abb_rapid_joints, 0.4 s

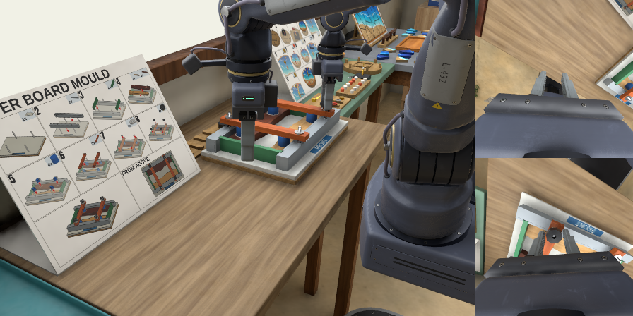R joints -12 16 -9 119 -23 50 170, 374 -215 107, 0 0 -100, -50 87 0, 37. L joints -75 -12 -71 116 -33 73 44, 331 298 192, 0 0 -100, 48 -88 0, 31. Torso joints 449. Base. Camera 5 892 515, 45 -77 -45, -86 -50 0
T_ROB_R: MoveAbsJ [-12.0,15.6,-8.7,118.6,-23.2,49.8,169.5], vmax, fine, tool0;
T_ROB_R: g_MoveTo 36.8;
T_ROB_L: MoveAbsJ [-74.7,-11.9,-70.8,115.7,-32.7,72.8,44.3], vmax, fine, tool0;
T_ROB_L: g_MoveTo 30.7;
Set_torso [448.7];
Set_base [0.0,0.0,0.0];

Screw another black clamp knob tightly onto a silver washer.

T_ROB_R: MoveAbsJ [-12.3,13.9,-4.9,114.4,-22.7,56.5,152.8], vmax, fine, tool0;
T_ROB_R: g_MoveTo 39.8;
Set_base [0.1,0.0,0.0];
